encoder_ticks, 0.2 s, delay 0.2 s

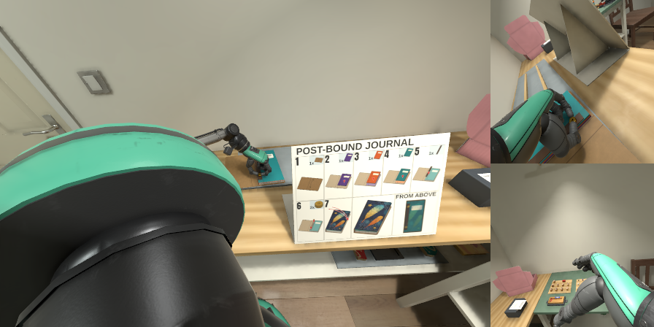R joints 84 118 -32 118 101 -59 72, 379 -426 569, 67 43 -60, 67 -71 24, 96, tips 15 -12 123, 21 106 124, 4 106 125, -13 107 122, -28 104 102. L joints -25 65 24 87 110 -67 -66, 369 479 30, -4 -15 -99, -73 68 -8, 3, tips 18 -33 106, 19 -58 108, 7 -44 63, -10 -41 57, -22 -42 51. Torso joints 269. Base. Head 58 38. Camera 88 74 532, 36 67 -65, 84 -53 -8
3001,3388,1686,3395,3202,1372,2871,96,15,-12,123,21,106,124,4,106,125,-13,107,122,-28,104,102,1769,2784,2321,3036,3299,1287,1296,3,18,-33,106,19,-58,108,7,-44,63,-10,-41,57,-22,-42,51,269,0,0,2048,2707,2480

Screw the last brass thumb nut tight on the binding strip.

3003,3389,1686,3396,3203,1372,2870,96,15,-12,123,21,106,124,4,106,125,-13,107,122,-28,104,102,2081,2831,2029,2882,3331,1079,1042,0,18,-34,106,19,-57,108,7,-45,63,-10,-41,56,-22,-42,51,269,0,0,2048,2706,2480
